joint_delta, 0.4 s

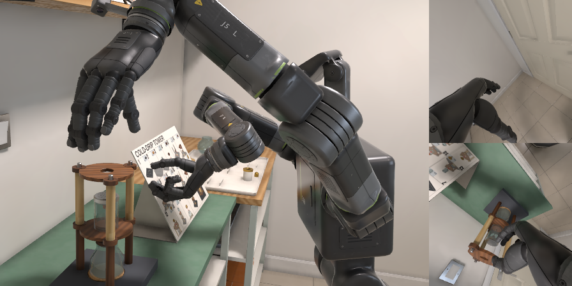R joints 121 -5 -90 101 61 -103 -70, 484 87 280, 99 -13 3, 3 2 -100, 30, tips 15 25 124, 24 69 125, 7 69 125, -10 40 66, -22 39 59. L joints 150 40 -110 51 74 -109 55, 519 482 467, 0 0 -100, -47 -88 0, 96, tips 15 12 123, 21 -106 124, 4 -106 125, -13 -107 122, -28 -104 102. Torso joints 204. Base. Camera 407 1069 597, -5 -97 -23, -100 4 6

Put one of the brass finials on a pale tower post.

R555639493536616544553499t500500500i501499500m501499500r500501499l500500500 L501499500498500500499500
